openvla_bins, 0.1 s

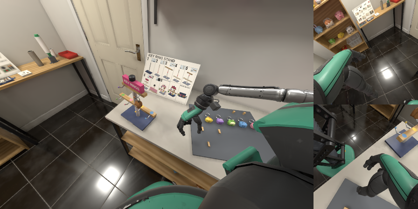R 170 136 521, 22 91 36, -96 14 22, 58, tips 15 10 125, 23 83 125, 6 83 125, -10 40 66, -21 39 60. L -518 112 14, 9 56 82, 86 37 -34, 96, tips 15 12 123, 21 -106 124, 4 -106 125, -13 -107 122, -28 -104 102. Base. Head -25 43. Camera 1377, 2 -70 -72

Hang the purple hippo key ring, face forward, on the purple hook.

148 133 130 130 129 138 154 128 128 128 128 128 128 128 128 128 128 128 128 128 128 128 128 128 128 128 128 128 255 128 128 128 128 128 128 128 128 128 128 128 128 128 128 128 128 128 128 128 128
